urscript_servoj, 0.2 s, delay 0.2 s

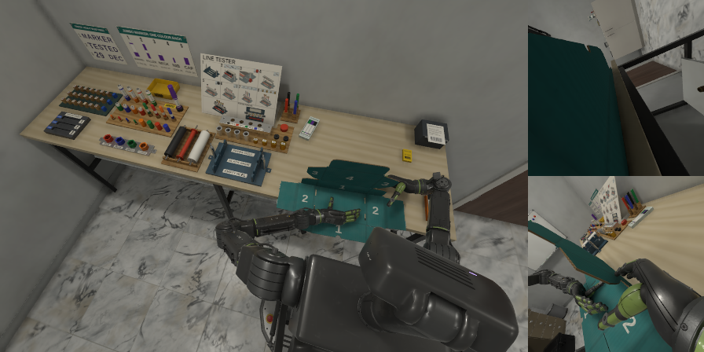R joints 42 16 -6 48 88 -102 -7, 492 -130 889, -68 68 -28, 73 68 -13, 96, tips 15 -12 123, 21 95 126, 4 106 125, -13 106 122, -28 104 102. L joints 25 38 -68 104 -13 1 -27, 431 -13 811, 88 -39 -27, 39 92 -8, 96, tips 12 13 123, 21 -104 125, 4 -106 125, -13 -107 122, -28 -104 102. Torso joints 414. Base. Camera -34 202 1783, 47 15 -87, 27 -96 -2
servoj([0.7360, 0.2709, -0.1032, 0.8453, 1.5310, -1.7801, -0.1215]) # right
rq_move(0) # right
set_thumb([0.015, -0.012, 0.123]) # right
set_index([0.021, 0.095, 0.126]) # right
set_middle([0.004, 0.106, 0.125]) # right
set_ring([-0.013, 0.106, 0.122]) # right
set_little([-0.028, 0.104, 0.102]) # right
servoj([0.4355, 0.6696, -1.1945, 1.8210, -0.2182, 0.0111, -0.4669]) # left
rq_move(0) # left
set_thumb([0.012, 0.013, 0.123]) # left
set_index([0.021, -0.104, 0.125]) # left
set_middle([0.004, -0.106, 0.125]) # left
set_ring([-0.013, -0.107, 0.122]) # left
set_little([-0.028, -0.104, 0.102]) # left
set_torso([0.414])
set_base([0.000, 0.000, 0.0000])

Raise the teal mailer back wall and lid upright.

servoj([0.8067, 0.2722, -0.0839, 0.6743, 1.5321, -1.7677, 0.0583]) # right
rq_move(1) # right
set_index([0.021, 0.100, 0.125]) # right
set_middle([0.004, 0.106, 0.126]) # right
servoj([0.4225, 0.6569, -1.2005, 1.7839, -0.2141, 0.0142, -0.4608]) # left
rq_move(21) # left
set_thumb([0.041, -0.008, 0.126]) # left
set_index([0.030, -0.090, 0.128]) # left
